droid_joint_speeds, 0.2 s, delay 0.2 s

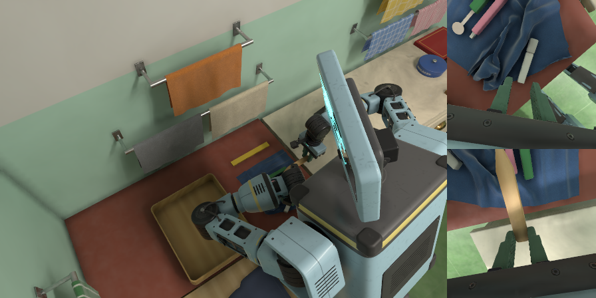R joints 89 48 -84 130 71 -91 -3, 353 -182 75, 0 0 -100, 99 -10 0, 21. L joints 83 20 -87 136 -120 100 48, 257 24 82, 6 -11 -99, -89 -45 0, 30. Torso joints 444. Base. Camera -16 511 1220, 45 -32 -83, -61 -79 -3

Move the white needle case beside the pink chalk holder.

[0.00, 0.00, 0.00, 0.00, 0.00, 0.00, 0.00, 0.90, 0.00, -0.07, -0.06, -0.12, 0.08, 0.04, -0.08, 0.72, 0.000, 0.000, 0.000, 0.00]
